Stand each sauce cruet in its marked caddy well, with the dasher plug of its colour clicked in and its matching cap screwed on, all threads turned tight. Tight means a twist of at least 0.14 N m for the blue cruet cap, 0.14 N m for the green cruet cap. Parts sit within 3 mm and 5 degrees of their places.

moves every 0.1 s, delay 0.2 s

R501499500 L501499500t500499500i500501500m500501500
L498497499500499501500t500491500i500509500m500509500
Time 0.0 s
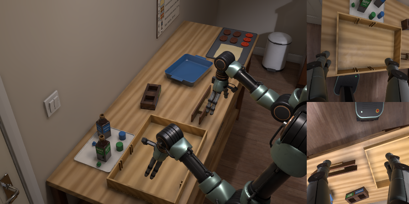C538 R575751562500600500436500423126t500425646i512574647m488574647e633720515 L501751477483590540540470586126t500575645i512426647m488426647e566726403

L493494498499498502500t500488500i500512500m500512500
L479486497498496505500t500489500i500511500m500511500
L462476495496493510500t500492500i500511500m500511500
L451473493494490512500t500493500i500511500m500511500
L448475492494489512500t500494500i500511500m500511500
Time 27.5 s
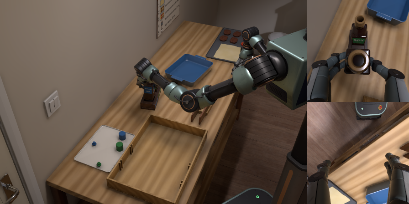C538 R633776672500600500414500449126t500425646i512574647m488574647e672744607 L494773628511585552598500479046t500531645i512469646m488469646e544729540

L502502499
hold
hold
hold
hold
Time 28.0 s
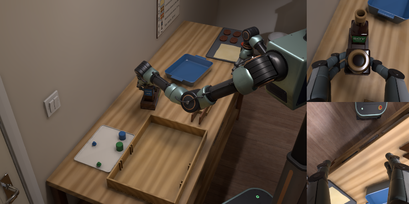C538 R633776671500600500414500449126t500425646i512574647m488574647e672744607 L493776628511585552598501479046t500531645i512468646m488469646e544730540

hold
L501501499
L501505499
L502509500
L502512500
L502510499
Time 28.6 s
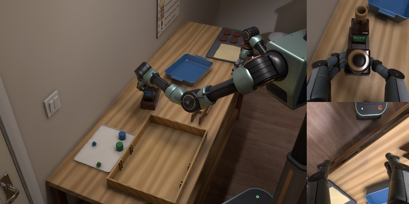C538 R633776671500600500414500449126t500425646i512574647m488574647e672744607 L493780628511585552598500479046t500531645i512468646m488469646e545730541

L502505499
hold
hold
hold
Lt500480494i500517496m500516496
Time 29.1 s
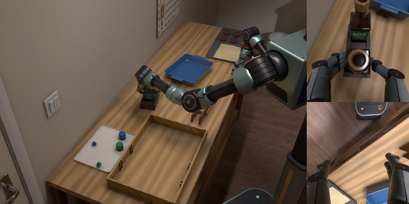C538 R633776671500600500414500449126t500425646i512574647m488574647e672744607 L493783628510585552598501479046t500531645i512468646m488468646e545730542

Lt500493499i500506499m500506499
Lt500501500i500499500m500499500
Lt500502500i500498500m500498500
L501494498t500503500i500497500m500497500
L501487495t500504500i500496500m500496500
L500473490t500510500i500490500m500490500
L500464487i500492500m500492500
L499469489
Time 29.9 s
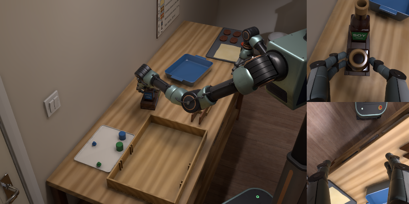C538 R633776671500600500414500449126t500425646i512574647m488574647e672744607 L493777626510585552598501479059t500538645i512462647m488462647e544730539

L500480493
L501490497
hold
hold
hold
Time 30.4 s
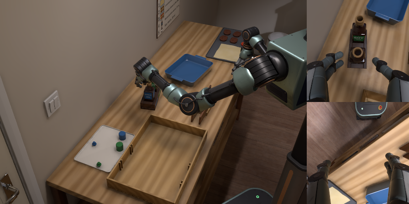C538 R633776671500600500414500449126t500425646i512574647m488574647e672744607 L493768623510585552598501479070t500544645i512457647m488457646e542729535

hold
Lt500505501i500495501m500495501
Lt500515503i500485502m500485502
Lt500524502i500480502m500480502
Lt500522500i500475499m500475499
Lt500518497i500482498m500482498
Lt500509498
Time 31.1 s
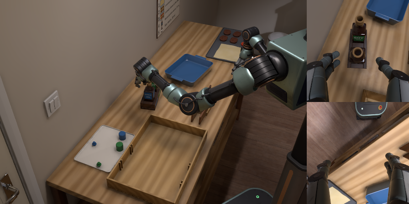C538 R633776671500600500414500449126t500425646i512574647m488574647e672744607 L492768623511585552598501479105t500563648i512440649m488440649e542729535

hold
hold
hold
B497504498
B491510495
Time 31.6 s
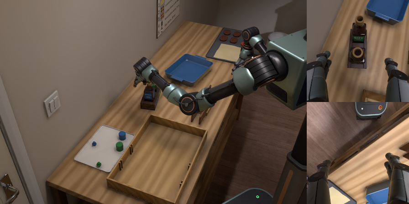C538 R633776671500600500414500449126t500425646i512574647m488574647e672744607 L493768623511585552598501479126t500575646i512426647m488426647e542729535

B485518492
B479526489
B474533486
B469538484
B465543481
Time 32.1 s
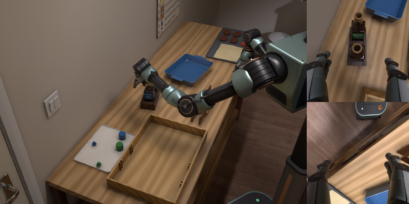C538 R634776662500600500412500452126t500425646i512574647m488574647e670745593 L492768617512585552597501476126t500575646i512426647m488426647e537730526

B462548479
B460551478
B458554477
B458554476
B457555476
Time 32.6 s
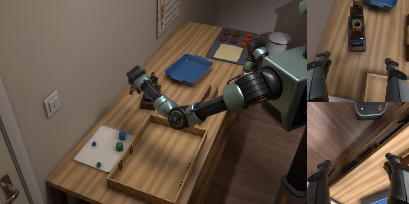C538 R631776633500600500409500458126t500425646i512574647m488574647e662744562 L486768600516585551595501469126t500575646i512426647m488426647e525729505

B458553477
B459551478
B463547480
B466543481
B470537483
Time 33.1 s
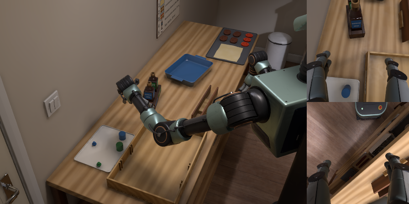C538 R626776602500600500406500466126t500425646i512574647m488574647e651744528 L478768580520585549592501461126t500575646i512426647m488426647e509729484

B474532486
B479526489
B485518492
B492510495
hold
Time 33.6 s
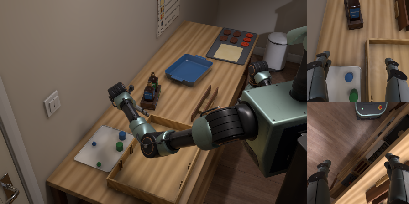C538 R621776582500600500404500472126t500425646i512574647m488574647e644744510 L473768569523585548590501456126t500575646i512426647m488426647e500729472

hold
hold
hold
hold
hold
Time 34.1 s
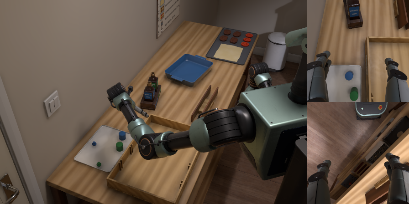C538 R621776582500600500404500472126t500425646i512574647m488574647e643744509 L473768569523585548590501456126t500575646i512426647m488426647e499729472

hold
hold
hold
hold
L500498497500499503500t500493500i500506500m500506500
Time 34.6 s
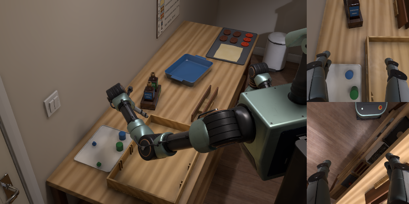C538 R621776581500600500404500472126t500425646i512574647m488574647e643744509 L473768568523585548590501456126t500575646i512426647m488426647e499729472

L499497495499498507500t500488500i500512500m500512500
L495497490497495515500t500489500
L492497486495493522500t500491499i500510499m500510499
L490496482496491525500t500493499i500510499m500510499
L489495480497490525500t500494500i500511500m500511500
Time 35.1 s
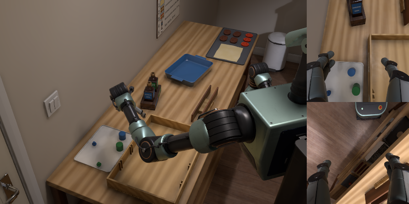C538 R621776581500600500404500472126t500425646i512574647m488574647e643744509 L470768566507588546591514460109t500564646i512438647m488438647e501734467

L487495479498492520500t500494500i500512500m500512500
L486495479499494513500t500493500i500512497m500513497
L484496478499495507500t500492500i500512493m500512493
L484497478499495502500t500492500i500513487m500513486
L485496479499496500500t500492498i500512487m500512487
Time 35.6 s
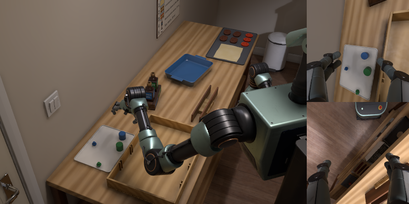C538 R621776581500600500404500472126t500425646i512574647m488574647e643744509 L462766555470586541586543472080t500553646i512456645m488456645e503739457

L486496478499497500500t500491494i500511491m500511491
L487497478499497501500t500491491i500509496m500509497
L486498477499496501500t500489488i500502499m500503499
L486504478499496500500t500489489i500504499m500503499
L486510478499496500500t500491493m500502500
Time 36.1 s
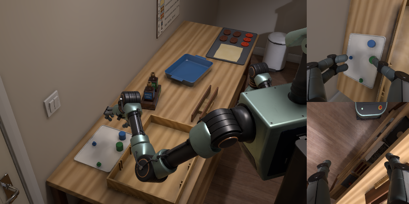C538 R621776581500600500404500472126t500425646i512574647m488574647e643744509 L454765544466586537587544477048t500539639i512473631m488474631e495734447

L487516477499496501500t500493497
L488518477499497501500t500499502i500501500m500501500
L487519477499497501500t500501502i500505499m500505498
L487519478499496500500t500497499i500500501m500501500
L488519478498496497500i500499500m500499500
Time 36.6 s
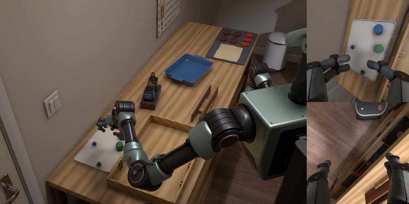C538 R621776581500600500404500472126t500425646i512574647m488574647e643744509 L445773531462587533588545483035t500529631i512477630m488477630e490730436

L488518478495497493500
L486518477490497487500i500499500
L486518479487497481500
L488516482485497479500
L491515484485497480500
